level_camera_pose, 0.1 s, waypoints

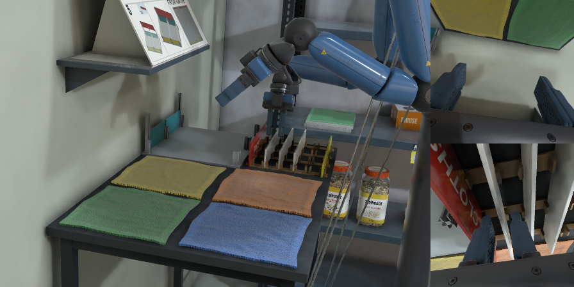R 217 499 1772, -9 94 -33, 96 0 -26, 26. L 49 298 1361, -68 71 19, -27 -1 -96, 94. Base. Camera 1395, 2 30 96, 100 -6 0
R554625693491594467596500474026 L512575590432571519473499404094 B500500500

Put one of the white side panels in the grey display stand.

R554628693491594467596500474026 L512575590433571519473500404094 B500499500
